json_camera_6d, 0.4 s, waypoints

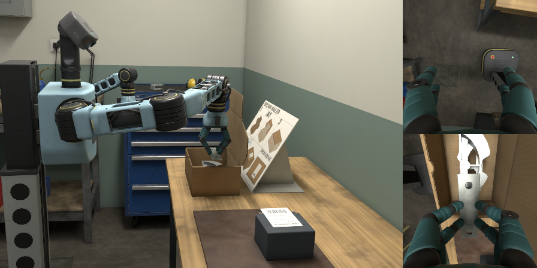R 44 53 1454, -4 97 22, 99 1 12, 18, tips 19 -18 130, 19 16 130, -19 16 130, -19 -18 130. L -321 -38 1878, -3 97 23, 23 23 -95, 112, tips 19 66 131, 19 -66 131, -19 -66 131, -19 66 131. Base. Camera 538, 3 -97 -23
{"right": {"position": [0.044, 0.053, 1.454], "rotation": [-0.115, -0.226, 0.967, 0.993, 0.009, 0.120], "gripper": 0.018, "thumb": [0.019, -0.018, 0.130], "index": [0.019, 0.016, 0.130], "middle": [-0.019, 0.016, 0.130], "ring": [-0.019, -0.018, 0.130]}, "left": {"position": [-0.321, -0.038, 1.878], "rotation": [0.973, -0.024, 0.229, 0.228, 0.228, -0.947], "gripper": 0.112, "thumb": [0.019, 0.066, 0.131], "index": [0.019, -0.066, 0.131], "middle": [-0.019, -0.066, 0.131], "ring": [-0.019, 0.066, 0.131]}, "base": [0.000, 0.000, 0.000]}

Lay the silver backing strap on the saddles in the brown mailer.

{"right": {"position": [0.037, 0.059, 1.542], "rotation": [-0.116, -0.232, 0.966, 0.993, 0.003, 0.120], "gripper": 0.003, "thumb": [0.019, -0.010, 0.127], "index": [0.019, 0.002, 0.124], "middle": [-0.019, 0.001, 0.124], "ring": [-0.019, -0.002, 0.124]}, "left": {"position": [-0.321, -0.038, 1.878], "rotation": [0.973, -0.025, 0.229, 0.228, 0.227, -0.947], "gripper": 0.112, "thumb": [0.019, 0.066, 0.131], "index": [0.019, -0.066, 0.131], "middle": [-0.019, -0.066, 0.131], "ring": [-0.019, 0.066, 0.131]}, "base": [0.000, 0.000, 0.000]}
